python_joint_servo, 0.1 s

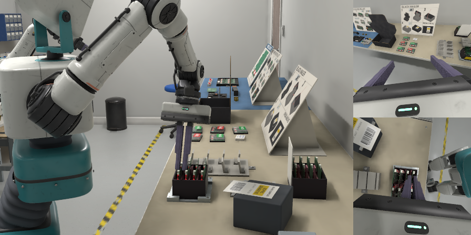R joints 137 5 -139 102 -37 70 172, 367 -120 82, -20 -24 -95, -88 46 7, 7. L joints 111 122 -41 140 -61 90 24, 264 387 316, 79 -5 -61, -6 -100 0, 128. Torso joints 312. Base. Camera 16 -1184 474, 30 93 -22, 95 -31 -2
right.servo_j([2.386, 0.087, -2.430, 1.782, -0.645, 1.223, 3.007])
right.gripper.move(0.007)
left.servo_j([1.943, 2.121, -0.715, 2.443, -1.061, 1.579, 0.413])
left.gripper.move(0.128)
torso.move(0.312)
base.move(0.000, 0.000, 0.000)

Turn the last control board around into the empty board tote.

right.servo_j([2.429, 0.104, -2.407, 1.756, -0.618, 1.292, 2.984])
right.gripper.move(0.047)
